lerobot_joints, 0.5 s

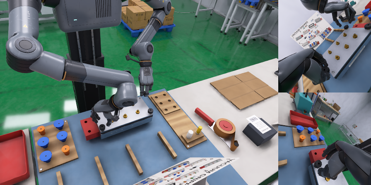R joints 65 28 -90 91 91 -98 -142, 419 -75 133, 1 0 -100, -77 -64 -1, 39, tips 17 19 123, 26 74 125, 6 75 124, -13 40 67. L joints -26 61 -44 133 -16 -44 58, 312 184 132, 1 0 -100, -96 27 -1, 19, tips 17 -28 123, 25 -64 124, 6 -63 125, -13 -42 57. Torso joints 859. Base. Camera 937 -230 821, -62 39 -68, 46 88 9
{"right_j1.pos": 64.9, "right_j2.pos": 28.1, "right_j3.pos": -89.9, "right_j4.pos": 90.7, "right_j5.pos": 90.8, "right_j6.pos": -98.0, "right_j7.pos": -142.2, "right_grip.pos": 40, "right_thumb_x.pos": 16.8, "right_thumb_y.pos": 19.3, "right_thumb_z.pos": 123.5, "right_index_x.pos": 26.0, "right_index_y.pos": 74.2, "right_index_z.pos": 124.8, "right_middle_x.pos": 5.6, "right_middle_y.pos": 74.6, "right_middle_z.pos": 124.3, "right_ring_x.pos": -13.1, "right_ring_y.pos": 40.5, "right_ring_z.pos": 67.0, "left_j1.pos": -26.2, "left_j2.pos": 60.5, "left_j3.pos": -44.0, "left_j4.pos": 133.0, "left_j5.pos": -15.9, "left_j6.pos": -44.3, "left_j7.pos": 58.2, "left_grip.pos": 19, "left_thumb_x.pos": 17.0, "left_thumb_y.pos": -28.3, "left_thumb_z.pos": 123.2, "left_index_x.pos": 25.0, "left_index_y.pos": -63.5, "left_index_z.pos": 124.3, "left_middle_x.pos": 5.6, "left_middle_y.pos": -63.2, "left_middle_z.pos": 124.5, "left_ring_x.pos": -13.5, "left_ring_y.pos": -42.1, "left_ring_z.pos": 56.9, "t1.pos": 858.6, "forward.pos": 0.0, "left.pos": 0.0, "turn_left.pos": 0.0}

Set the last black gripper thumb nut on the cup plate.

{"right_j1.pos": 64.9, "right_j2.pos": 28.1, "right_j3.pos": -89.9, "right_j4.pos": 90.7, "right_j5.pos": 90.7, "right_j6.pos": -98.0, "right_j7.pos": -142.3, "right_grip.pos": 41, "right_thumb_x.pos": 16.9, "right_thumb_y.pos": 19.1, "right_thumb_z.pos": 123.5, "right_index_x.pos": 26.1, "right_index_y.pos": 74.0, "right_index_z.pos": 124.7, "right_middle_x.pos": 5.6, "right_middle_y.pos": 74.8, "right_middle_z.pos": 124.3, "right_ring_x.pos": -13.2, "right_ring_y.pos": 40.7, "right_ring_z.pos": 67.2, "left_j1.pos": -26.9, "left_j2.pos": 58.9, "left_j3.pos": -44.7, "left_j4.pos": 132.6, "left_j5.pos": -18.0, "left_j6.pos": -45.0, "left_j7.pos": 58.6, "left_grip.pos": 4, "left_thumb_x.pos": 18.1, "left_thumb_y.pos": -47.0, "left_thumb_z.pos": 117.4, "left_index_x.pos": 24.0, "left_index_y.pos": -55.6, "left_index_z.pos": 122.0, "left_middle_x.pos": 5.6, "left_middle_y.pos": -52.3, "left_middle_z.pos": 119.8, "left_ring_x.pos": -13.4, "left_ring_y.pos": -42.2, "left_ring_z.pos": 56.9, "t1.pos": 858.6, "forward.pos": 0.0, "left.pos": 0.0, "turn_left.pos": 0.0}
